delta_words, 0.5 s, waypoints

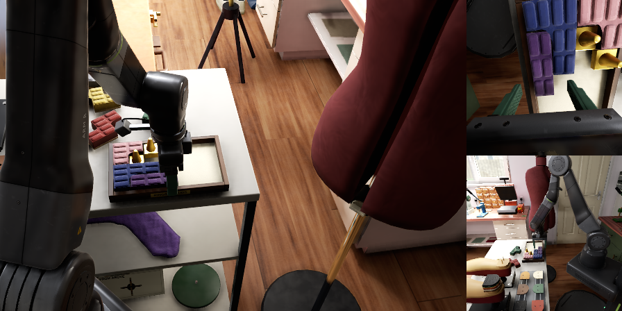R -83 755 638, 0 100 0, -18 0 98, 76. Base. Camera 798, 5 73 68, 100 -7 0

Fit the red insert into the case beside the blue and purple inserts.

R left 53 up 31 away 47 ccw 10 B500500500
